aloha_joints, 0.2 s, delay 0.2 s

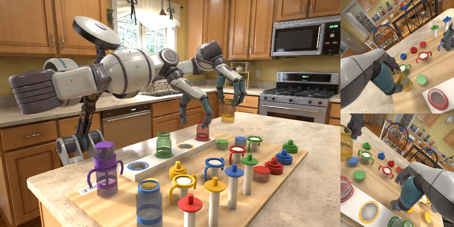R joints 120 32 -79 112 58 -89 72, 725 19 162, 2 -1 -100, 99 10 2, 66, tips 21 15 153, 34 101 155, 9 102 154. L joints 138 61 -94 113 73 -75 55, 739 259 213, 0 0 -100, -100 1 0, 39, tips 21 -27 153, 34 -85 155, 9 -88 155. Torso joints 404. Base. Camera 1218 -667 373, -65 73 -21, 74 67 0
[2.407, 1.056, -1.639, 1.975, 1.276, -1.304, 0.956, 0.33, 0.021, -0.027, 0.153, 0.034, -0.085, 0.155, 0.009, -0.088, 0.155, 2.102, 0.559, -1.382, 1.963, 1.012, -1.559, 1.251, 0.56, 0.021, 0.015, 0.153, 0.034, 0.101, 0.155, 0.009, 0.102, 0.154, 0.404, 0.000, 0.000, 0.000]

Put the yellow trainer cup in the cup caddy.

[2.451, 0.924, -1.611, 2.052, 1.299, -1.409, 1.144, 0.20, 0.024, -0.051, 0.148, 0.032, -0.071, 0.152, 0.008, -0.075, 0.151, 2.086, 0.709, -1.369, 1.930, 1.031, -1.480, 1.120, 0.56, 0.021, 0.015, 0.153, 0.034, 0.101, 0.155, 0.010, 0.101, 0.154, 0.405, 0.000, 0.000, 0.000]
